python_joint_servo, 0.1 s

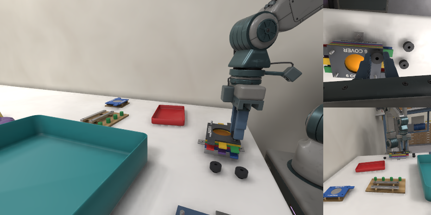R joints -39 -7 -13 130 -2 57 -161, 337 127 70, -1 0 -100, -13 99 0, 23. Torso joints 374. Base. Camera 416 521 231, 28 -92 -28, -96 -29 2
arm.servo_j([-0.681, -0.117, -0.233, 2.272, -0.029, 0.992, -2.805])
arm.gripper.move(0.023)
torso.move(0.374)
base.move(0.000, 0.000, 0.000)

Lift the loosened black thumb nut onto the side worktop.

arm.servo_j([-0.678, -0.121, -0.230, 2.266, -0.030, 1.002, -2.769])
arm.gripper.move(0.017)
